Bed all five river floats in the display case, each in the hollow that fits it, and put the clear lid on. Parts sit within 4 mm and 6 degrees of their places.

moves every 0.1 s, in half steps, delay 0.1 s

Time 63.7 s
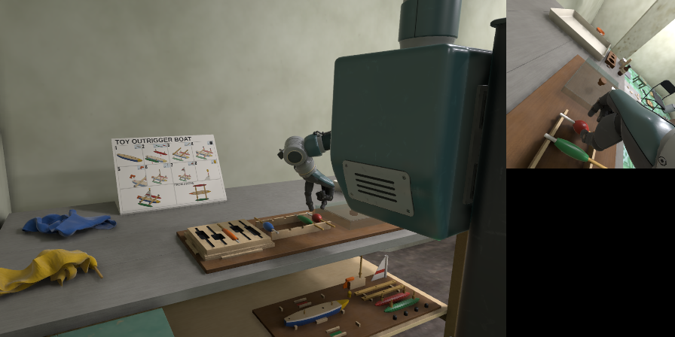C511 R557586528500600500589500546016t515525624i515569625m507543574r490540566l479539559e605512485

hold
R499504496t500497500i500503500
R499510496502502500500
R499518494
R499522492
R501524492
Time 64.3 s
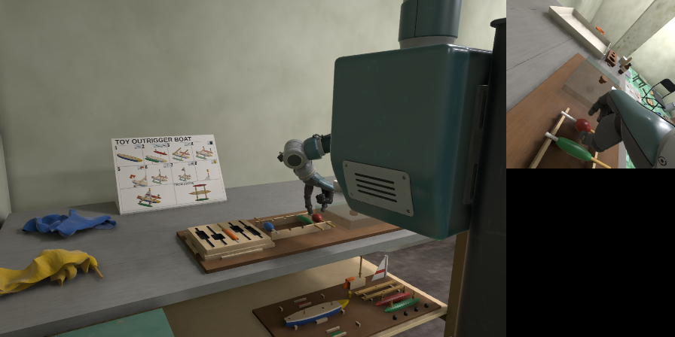C511 R557589527500600501589499545020t515522624i515572625m507543574r490540566l479539559e605513485

R501522494
R500516496
R498512498
R500506498
R500502498
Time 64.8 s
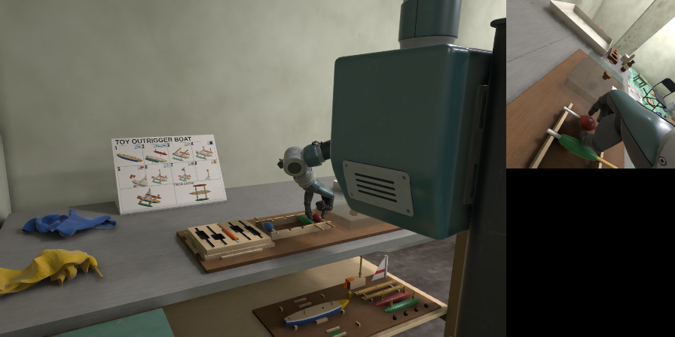C511 R557594527500600501589499545021t515522624i515572625m507543574r490540566l479539559e604516484

hold
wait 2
Rt500505500i500496500
hold
Ri500496500
Rt500504500i500496500
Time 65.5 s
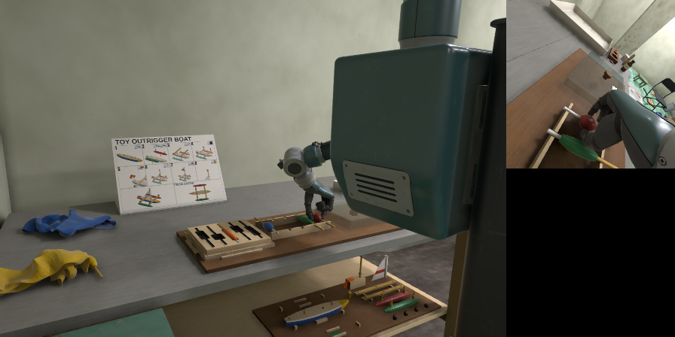C511 R557594527500600501589499545015t515526624i515569625m507543574r490540566l479539559e604516484

Rt500499500i500496500
Rt500501500i500499500
Rt501505499i501495499m499500499r500500499l500501499
Rm500500497r500500497l501500497
R498496498t500507499i500495499
R499490496t500506499m500500497r500500497l501500497
R499476496i500494499m500500497r500500497
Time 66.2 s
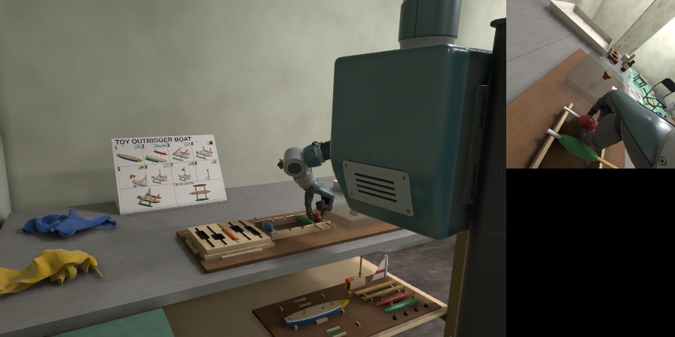C511 R557594527500600501589499545013t515527624i515567625m507544571r490540563l479539557e604516484

R500460498m500500497l500501498
R493454493500492500500e506476503
R481456488500478500500m500500498r500501498l500501499e506474503
R466466480500462500500e508480501
R449482470502442500500e506486501
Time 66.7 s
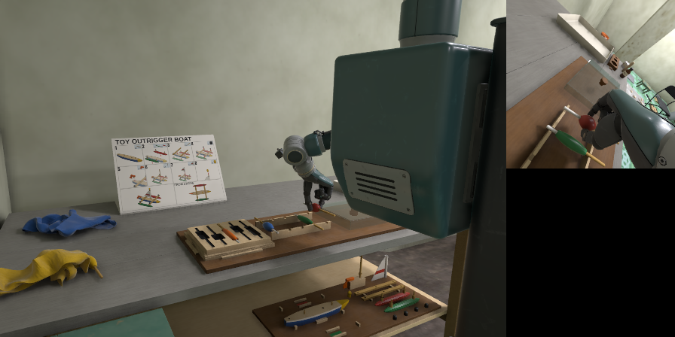C511 R554584526500600501584499554013t515527624i515567626m507544567r490541560l479540554e606511485

R436494462502426500500e506486501
R427498457500414500500e504490500
R421498454500410500500e504488500
R419498454502408500500e504488500
R419498454502406500500e508494499
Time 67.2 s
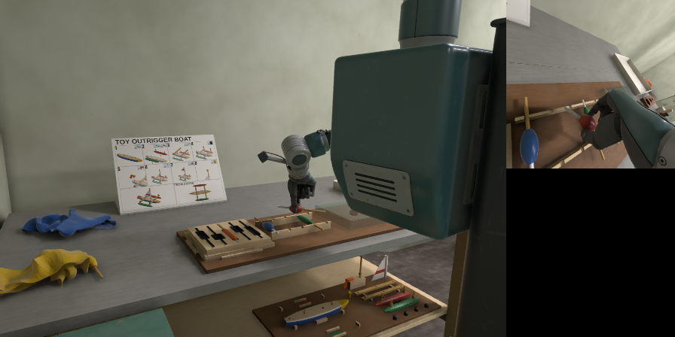C511 R536583515500600501526499597013t515527624i515567626m507544567r490541559l479540554e607508485

R419498454500406500500e508496499
R419498454500406500500e502492500
R419500452500406500500e494492501
R417498453500408502500e479484503
R419498454500408502500
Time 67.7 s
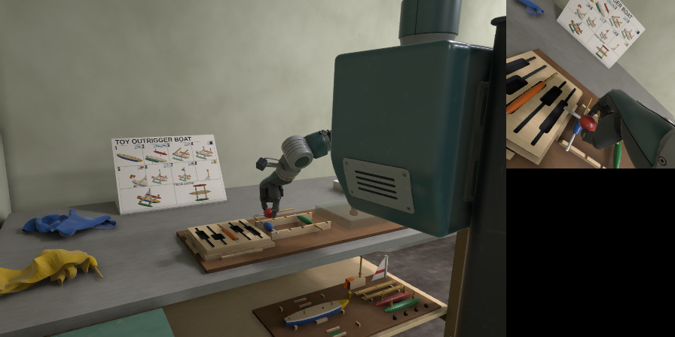C511 R514583503500600500443500582013t515527624i515567626m507544567r490541559l479540554e607505485

R425498456500414500500
R434498462500424500500
R442500467500432500500
R445498469500438500500
R449498472500442500500
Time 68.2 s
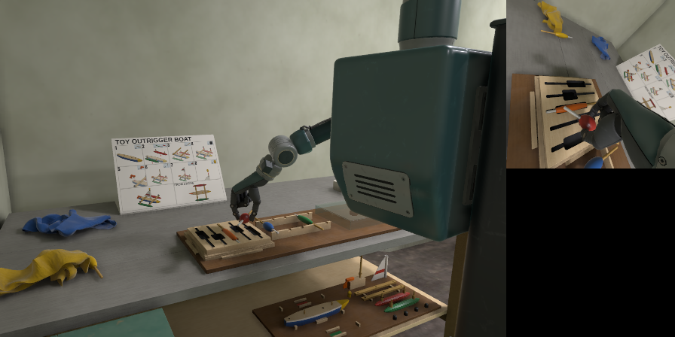C511 R496583494501600500403501524013t515527624i515567626m507544567r490541559l479540554e595500486

R451500472500444500500
R451502470500444500500e462568495
R450506468500440502500e453574490
R453512470500442500500
R465512477500458500500
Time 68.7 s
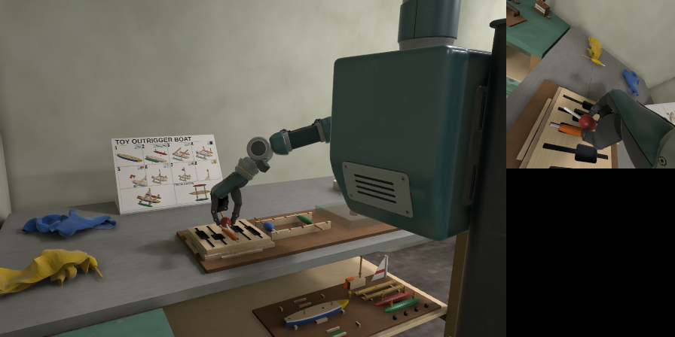C511 R483584487501600500404500471013t515527624i515567626m507544567r490541559l479540554e583510485

R480510483500476500500
R493504493502490502500
hold
R500500498500500500500
hold
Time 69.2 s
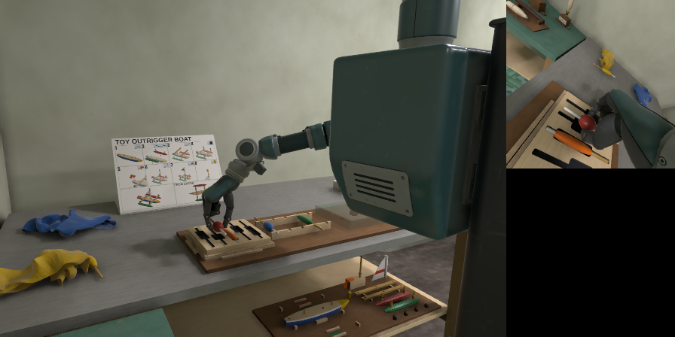C511 R479586484500600500410500456013t515527624i515567626m507544567r490541559l479540554e576516482

hold
hold
R500504498500498500500
R498508498498496498500
R498514498496494498500
R498516498496494500500
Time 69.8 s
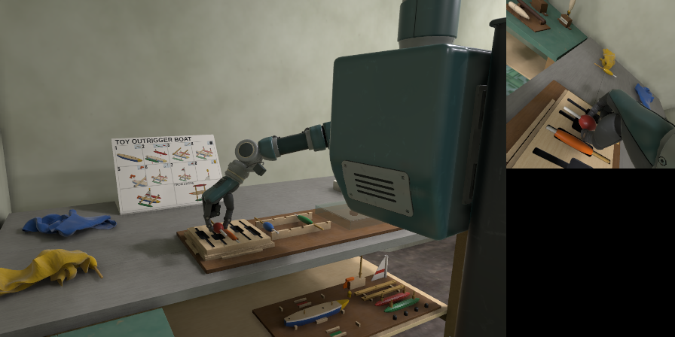C511 R479587484501600499411500455013t515527624i515567626m507544567r490541559l479540554e575517482

R500518498498496500500
R500512496
R499506496
hold
R500500498
